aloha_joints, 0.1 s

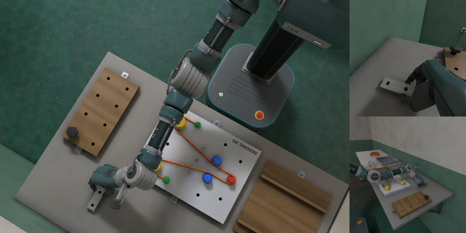R joints 52 7 -15 40 -27 -67 114, 777 -296 16, 53 0 -85, 0 -100 1, 11, tips 15 29 124, 15 66 125, 7 45 63, -10 41 56, -22 41 51. Torso joints 691. Base. Camera 622 -97 1184, -16 -9 -98, -50 87 0
[0.900, 0.131, -0.264, 0.691, -0.473, -1.166, 1.995, 0.12, 0.015, 0.029, 0.124, 0.015, 0.066, 0.125, 0.007, 0.045, 0.063, -0.010, 0.041, 0.056, -0.022, 0.041, 0.051, 0.691, 0.000, 0.000, 0.000]

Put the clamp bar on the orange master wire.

[0.896, 0.139, -0.253, 0.781, -0.460, -1.230, 1.945, 0.00, 0.017, 0.048, 0.119, 0.018, 0.049, 0.120, 0.007, 0.045, 0.063, -0.011, 0.043, 0.055, -0.022, 0.042, 0.051, 0.691, 0.000, 0.000, 0.000]
